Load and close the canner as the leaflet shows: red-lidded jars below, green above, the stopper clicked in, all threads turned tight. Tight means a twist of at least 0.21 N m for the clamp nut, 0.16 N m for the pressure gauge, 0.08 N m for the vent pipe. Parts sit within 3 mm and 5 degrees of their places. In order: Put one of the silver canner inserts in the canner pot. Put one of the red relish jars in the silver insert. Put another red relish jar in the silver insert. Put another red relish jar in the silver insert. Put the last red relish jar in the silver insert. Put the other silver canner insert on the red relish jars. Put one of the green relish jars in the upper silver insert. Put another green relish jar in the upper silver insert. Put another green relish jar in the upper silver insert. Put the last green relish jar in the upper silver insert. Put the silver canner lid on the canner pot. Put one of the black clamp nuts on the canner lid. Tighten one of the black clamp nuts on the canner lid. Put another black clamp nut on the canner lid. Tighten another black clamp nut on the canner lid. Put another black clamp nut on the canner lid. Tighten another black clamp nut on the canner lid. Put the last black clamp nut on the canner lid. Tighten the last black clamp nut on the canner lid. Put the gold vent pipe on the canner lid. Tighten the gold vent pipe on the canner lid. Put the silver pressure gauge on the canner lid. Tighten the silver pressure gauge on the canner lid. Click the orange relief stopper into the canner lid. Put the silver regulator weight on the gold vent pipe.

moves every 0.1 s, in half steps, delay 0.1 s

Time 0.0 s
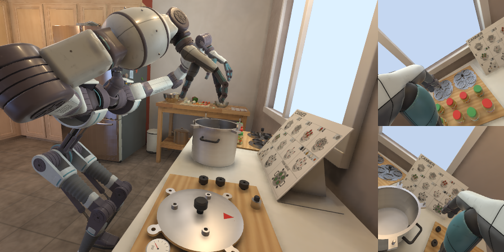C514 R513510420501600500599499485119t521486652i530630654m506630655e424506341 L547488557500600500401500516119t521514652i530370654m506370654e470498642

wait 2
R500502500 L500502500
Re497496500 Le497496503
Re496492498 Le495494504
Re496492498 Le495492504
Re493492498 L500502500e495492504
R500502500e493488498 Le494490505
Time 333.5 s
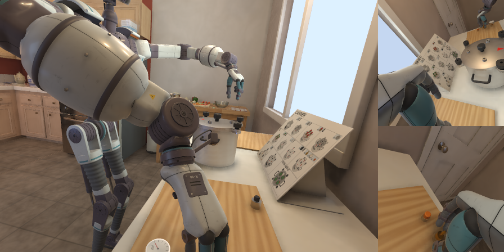C514 R511575317500600500541500409028t522533653i533582654m509580655e399464334 L570515531500600500455500589037t521481654i521403655m509445593e485442639

R500504500t500499500i501500500
Rt500506499i500497499m500497499
Rt499500500i500499500m500499500
Rt500504500i500498500m500499500
R500498500i500497501m500496501
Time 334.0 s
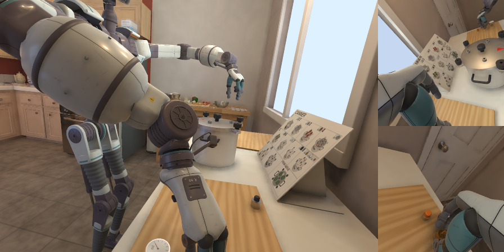C514 R511576317500600500541500409021t521536653i534578654m509578654e399464334 L570515531500600500455500589037t521481654i521403655m509445593e485442639

Rt500504500i500496500
Rt500503500i500495500m500495500
Rt500503501i500494500m500494500
Rt500503500m500494499
Rt500499500i500495500m500499499
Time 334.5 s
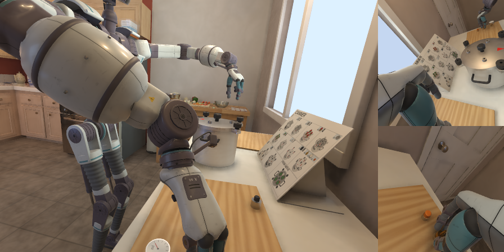C514 R511576317500600500541500409011t522540654i534571655m509573656e399464334 L569515531500600500455500589037t521481654i521403655m509445593e485442639

Ri500494500
Rt500504499i500498499m500496498
Rt500510498i499497498m499493498
Rt501512497i499497498m499492497
R500492503t501511497i499495498m499491497
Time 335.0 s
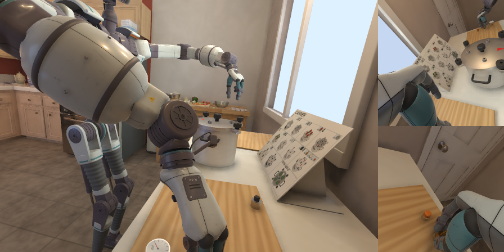C514 R511576317500600500541500409007t521543653i534568654m509573655e399464334 L569515531500600500455500589037t521481654i521403655m509445593e485442639

R498484501t501511497m500490496
R501478502t501512497i498494498e496488498
R500474503t501510497i498496498m500492496
R503462516500494500500
R506454529500486500500
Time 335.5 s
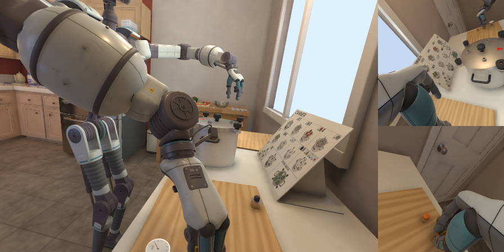C514 R511569318500600500542500409007t522542653i533568654m510571655e396461333 L570515531500600500455500589037t521481654i521403655m509445593e485442639

R511456556500474500500t501511497
R512462579500466500500
R516464594500460500500e489488499
R518464602501456502500t501512496m499491496e494486500
R518464602503454500500t501513496i499495499e494490500
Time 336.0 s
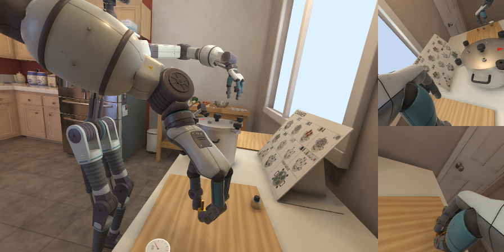C514 R515558340500600499569499428007t522542653i533568654m510571655e392459333 L569514531500600500455500589037t521481654i521403655m509445593e485442639

R517468601503454500500e497492500
R517466601503456500500e503490500
R518464602503456500500e511488501
R518466602503454500500e514488501
R518464602503454500500e521488503
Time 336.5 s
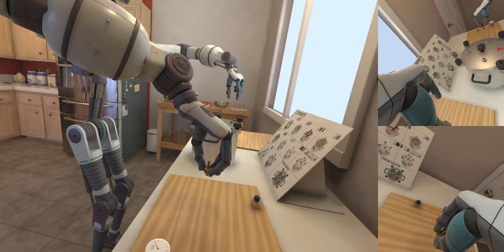C514 R519549368500600499593500463006t522542653i533568654m509571655e394456333 L569515531499600500455500589037t521481654i521403655m509445593e485442639

R518462602503454500500e528484505
R517466601503454500500e534482506
R518464602503456500500e542480509
R518464602503456500500e546478511
R518464602503454500500e550476513
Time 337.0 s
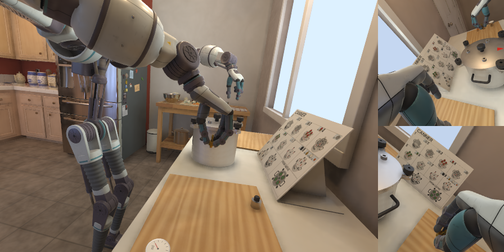C514 R524538395500600499600500504006t522542653i533568654m509571655e404451335 L570514531500600500455500589037t521481654i521403655m509445593e485442639

R517468601503454500500e555476516
R520464601503456500500e558472519
R520462601503456500500e565470524
R518466602501454502500e570472527
R518468602501454502500e573476530
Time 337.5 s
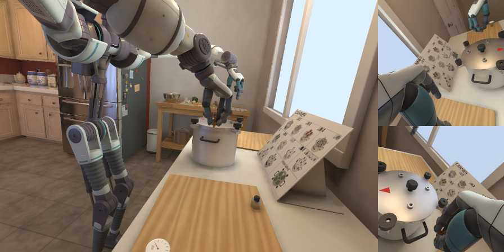C514 R529529423500600499589501546006t522542653i533568654m509571655e421443341 L569515531499600500455500589037t521481654i521403655m509445593e486442639

R521462603503456500500e571476535
R520464601503456500500t500513496i500496498e573482538
R518472602503454500500e577490542
R518480605501454502500e581500547
R521486605503454500500e583508553
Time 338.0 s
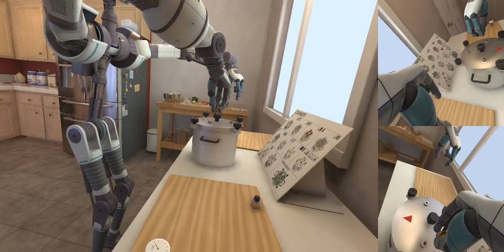C514 R534521451500600499562501579006t522543653i534568654m509571655e441439352 L569515531500600500455500589037t521481654i521403655m509445593e485442639

R519498604503454500500
R516508596501458502500
R515512584500464500500e569528551
R509526555502476499500i499497499m499490495e546526537
R505540527503488500500e525528521
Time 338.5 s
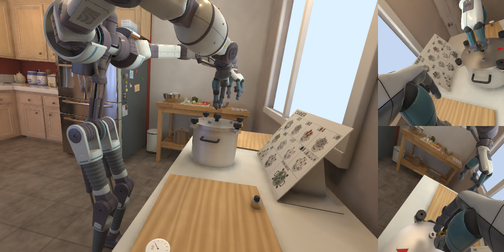C514 R538524475500600499530501595006t522543653i534568654m509571655e461445365 L570515531500600500455500589037t521481654i521403655m509445593e485442639

R501536507503494500500
R499526498
R499516498
hold
hold
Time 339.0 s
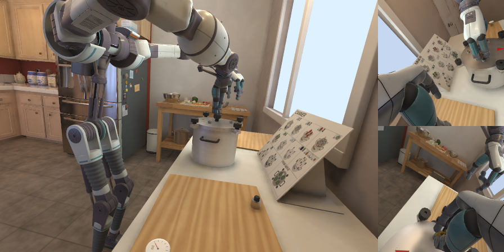C514 R538530476500600500528500596006t522543653i534568654m509571655e462450367 L569515531500600500455500589037t521481654i521403655m509445593e485442639

hold
R498500501499502496500
R498502504499500493500
R498502504501500492500
R498504504501500492500
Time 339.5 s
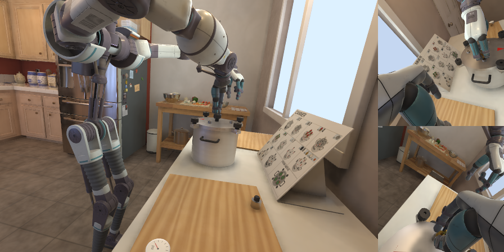C514 R538530477504600500528499596006t522543653i534568654m509571655e462449366 L569515531500600500455500589037t521481654i521403655m509445593e485442639

R498506501
R500508500
R500510500
R500510500
R500506500
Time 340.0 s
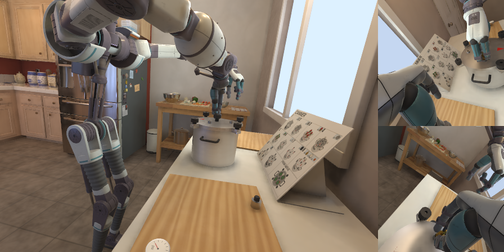C514 R538532477506600500528498596006t522542653i534568654m509571654e461450366 L570515531500600500455500589037t521481654i521403655m509445593e485442639

hold
hold
Rt499513496i499498499
R500504500498502501500
R502504499501516507500e504482505
R503504497500532513500
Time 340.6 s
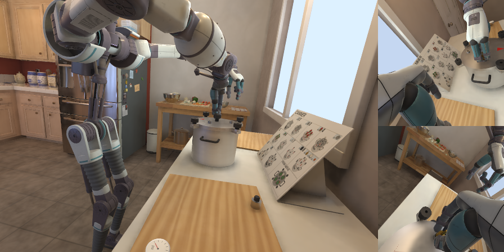C514 R538532477504600500533498594006t521543653i534568654m509571654e462448366 L569515531500600500455500589037t521481654i521403655m509445593e485442639

R503504497499542508500
R502504496498546504500
R499504496498550501500e494468502
R499506498500552500500e494508492
R499506498499554498500e497526490
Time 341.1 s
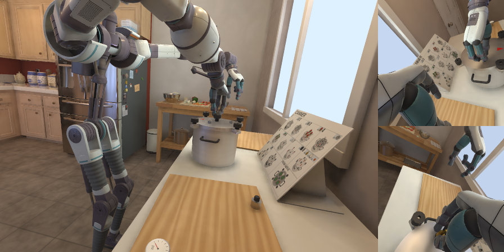C514 R538532477500600500569500572006t521543653i534568654m509571654e461441367 L569515532500600500455500589037t521481654i521403655m509445593e485442639

R499506496499554498500
R499504498499556498500
R499504498497568500500
R500504497497578500500e532518528
R499506498497586500500
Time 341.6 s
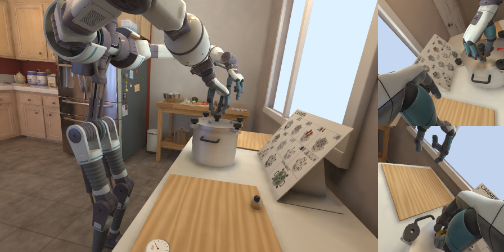C514 R538532478500600500598500521006t522543652i534569654m509572654e465447369 L569515531500600500455500589037t521481654i521403655m509445593e485442639

R500504497497596500500e558510566
R502504499496604498500
R502504499494606500500e570514593
R502504499496606501500
R502504499496606501500e559496602
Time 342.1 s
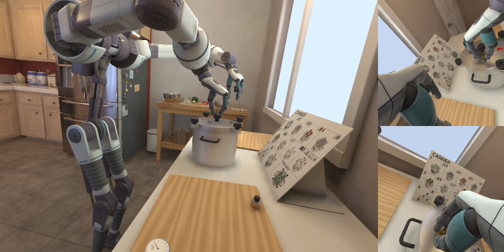C514 R538532478500600502574501432006t522543653i534569654m509571654e481452389 L569515531500600500455500589037t521481654i521403655m509445593e485442639

R499502498496592501500e547452599
R499502498493570501500e533436582
R499500498496542501500e521454556
R499500498498518501500
R500500497498504501500
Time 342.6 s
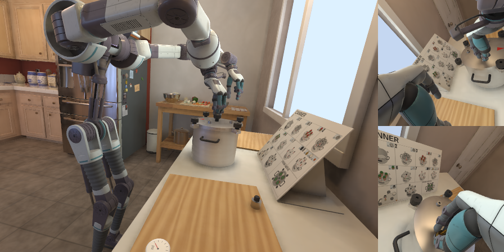C514 R538533478501600501527500404006t522543653i534569654m509571654e488441405 L569515532500600500455500589037t521481654i521403655m509445593e485442639

hold
hold
R498500501500496500500t499507498i500499500m499495498
R500498503500492500500t500501500i500501500m500500501
R500498503500488500500t500499500m500501500
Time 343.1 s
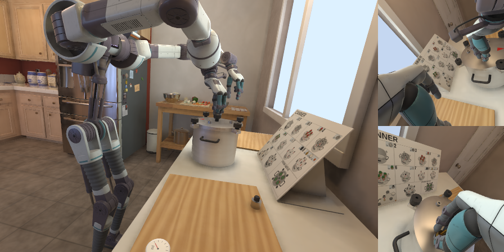C514 R538532478500600500530500405007t522542653i534569654m509572655e488441406 L570515531500600500455500589037t521481654i521403655m509445593e485442639

R498498501500486500500t500499500
R498500501500480500500t500499500i500501500m500501499
R500500500500472500500t500499500e489486483
R500502500504458502500t500495500i500504500m500504500
R499502498505440503500t500496500m500504500e472482451
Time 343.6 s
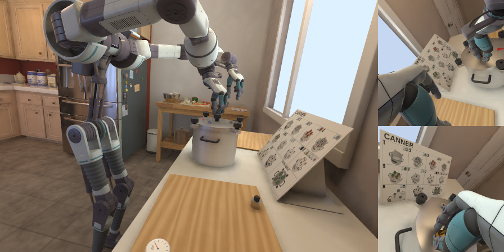C514 R538532479500600500552500415013t522540653i534572654m509575655e485438401 L570514531500600500455500589037t521481654i521403655m509445593e485442639

R499506496507416505500t500498500
R500504497508396506500t500501500i500502500m500502500e444486409
R499502496507390505500i500503500e436488405
R497498497507390502500e435494411
R497500497506398500500
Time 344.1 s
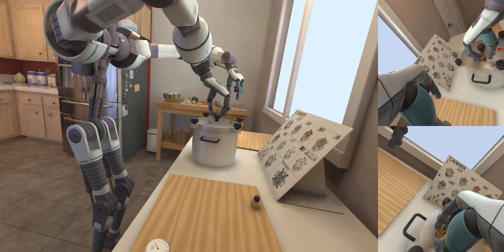C514 R538533478494600499599506491018t522538653i534577654m509578655e472434381 L569514531500600500455500589037t521481654i521403655m509445593e485442639

R499500498506410500500i500501500e452498443
R502498499506420500500t500499500e466472471
R503496497506432500500
R502500499504444502500e488480495
R502502499504450502500
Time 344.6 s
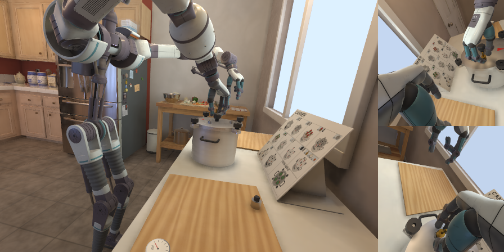C514 R538533477496600496581506558020t522538653i534578654m509578655e465429374 L569515531500600500455500589037t521481654i521403655m509445593e485442639

R502498499503452500500
R502500499503452500500e500510494
R502500499503452500500
R501500502501452502500e504550486
R500500500503452503500
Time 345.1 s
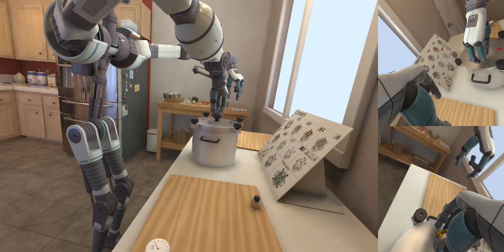C514 R538533477499600495547505588020t522537653i534578654m509578655e465435372 L569515531500600500455500589037t521481654i521403655m509445593e485442639

R500498500503452503500
R502500499500442503500e516562507
R503500500500430503500
R503500503501422502500e537554534
R501504502501410502500
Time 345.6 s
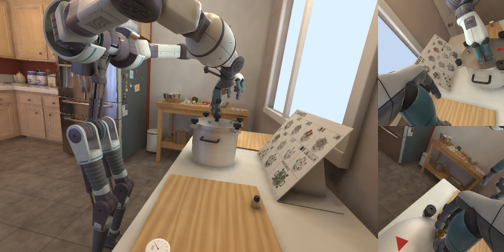C514 R538533477502600495489505599020t522537653i534578654m509578655e470452374 L569515531500600500455500589037t521481654i521403655m509445593e485442639

R503500500498396501500e558534572
R503498503498388501500e563516591
R501498504497386503500
R501502504497386503500e558502597
R503502503497386503500
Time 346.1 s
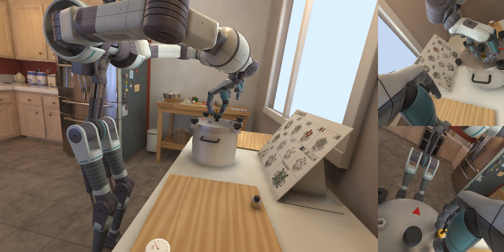C514 R539533477506600500409505542020t522537653i534578654m509578655e484458395 L569515531500600500455500589037t521481654i521403655m509445593e485442639

R503498503496386501500e541482586
R500498503494386500500
R500496503494408500500e521468553
R498500501496438501500e513454541
R500498500497466500500e506456526
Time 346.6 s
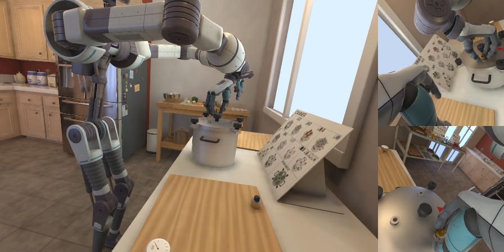C514 R539533478504600504411505455020t522537653i534578654m509578655e491451410 L569515531500600500455500589037t521481654i521403655m509445593e485442639

hold
R500504500497498500500
hold
R502498499
hold
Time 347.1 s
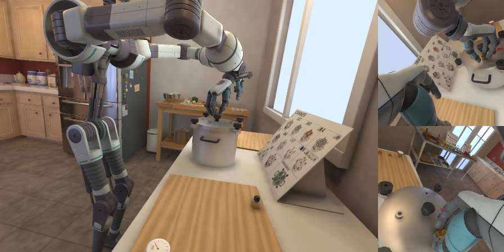C514 R539533478504600503414505450020t522537653i534578654m509578655e491448412 L570515531500600500455500589037t521481654i521403655m509445593e485442639

R500500500500502500500t500502500i500498500m500497500
R500500500500506500500t500504500i500496500m500495500
R500500500500510500500t500504500m500495500
R499500498500512500500t500504500i500496500m500495500
R500500500500514500500t500504500i500496500m500500499
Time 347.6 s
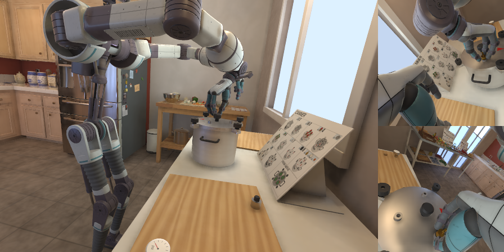C514 R539533478505600502410505456012t522541653i534574654m509574655e491449411 L569515531500600500455500589037t521481654i521403655m509445593e485442639

R500500500500520500500i500496500m500501499
R500500500500532500500t499500500i499500500m500497499
R502502499500548500500t500504499i499498499m500494499e495506481
R502502499500568500500t501505498m500495499
R500500497500590497500t501507498i499496499e479510447
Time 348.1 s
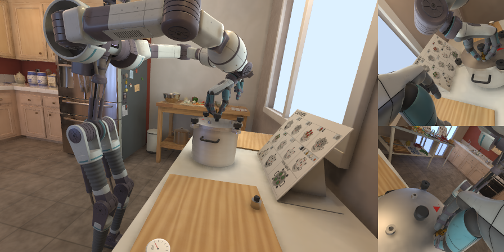C514 R539533478505600500400505493008t521543653i534573654m509572655e490451407 L569515531500600500455500589037t521481654i521403655m509445593e485442639

R500500497500608497500t501508498m500496499e466506429
R500500497502614499500t501509497i499495498m500495498e458504415
R497502497503616500500t501510497e448500407
R497502497503616500500t501511496i499494498m499494497e442488405
R499500498502612499500t502513496
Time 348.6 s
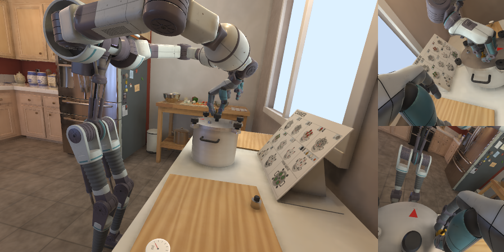C514 R539533477503600494445507583007t521544653i534572654m509571654e478450386 L570515531500600500455500589037t521481654i521403655m509445593e485442639

R497502500503602497500e443466425
R497502500503594497500
R497502500502582499500e460440465
R497502500502568499500
R497502500500560497500e480420504
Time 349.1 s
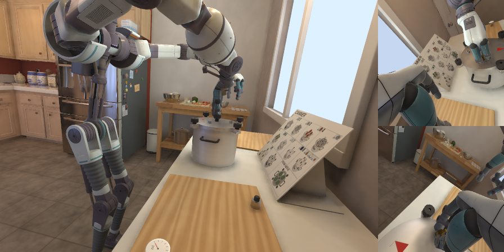C514 R538533477498600494524506597007t521544652i534571654m508571654e467436374 L569515531500600500455500589037t521481654i521403655m509445593e485442639

R497502500500558497500
R500502500500546497500e495406538
R500502500500532497500
R500502500499526498500
R500502500499524498500
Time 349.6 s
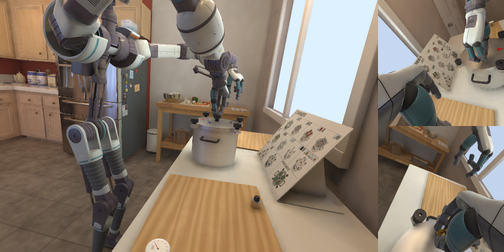C514 R538533477497600496560505580007t521544652i534571654m508571654e466414384 L569515531500600500455500589037t521481654i521403655m509445593e485442639

R502502499499524498500e507414577
R502500499497526500500e507418583
R502500499497526500500e503438566
R502502499498524501500
R500502500500524500500t502511497
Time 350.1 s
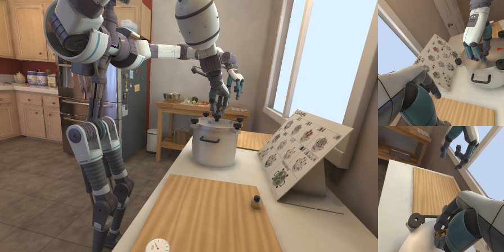C514 R538533477496600497576506564006t521544652i534571654m508571654e467398399 L569515532500600500455500589037t521481654i521403655m509445593e485442639

R499502498500538500500t502512496
R502502499499554498500
R502502499499564498500
R501502502497576500500t502511497i498494498e520536499
R503502503497592500500e534516537
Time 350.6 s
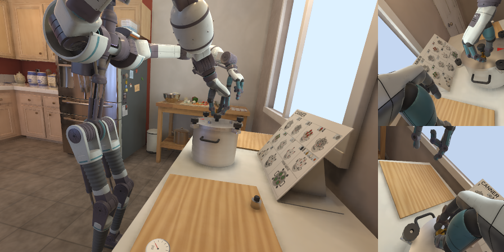C514 R538533477495600500598505518006t522544652i534572654m508570654e469411389 L569515531500600500455500589037t521481654i521403655m509445593e485442639

R504502502497604500500e545506566
R503502500496612498500
R503502500494616500500e553510594
R503500500496616501500e550512597
R504500502496606501500
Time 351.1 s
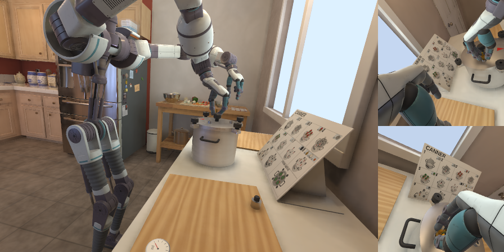C514 R538533478498600506565506424006t521543653i533571654m508570654e481413409 L569514531500600500455500589037t521481654i521403655m509445593e485442639

R503500503496580501500e537554534
R503500500497550503500e525564502
R503500497497524503500t504513496i499494498m500494498
R502500499498508501500
hold
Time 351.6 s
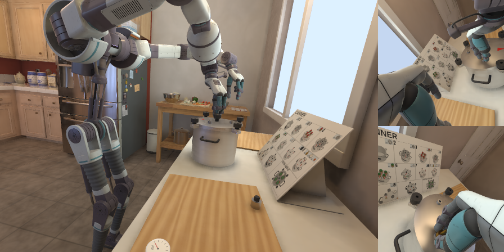C514 R538533478500600505527505404006t520543653i533570654m508570654e486423413 L569514531500600500455500589037t521481654i521403655m509445593e485442639

hold
R503500500500496503500t503509498i499497499m500497499
R503500500500492503500t501502500i500499500m500499500
R501500502501488502500t500499500i500501500m500501500
R501500502500484500500
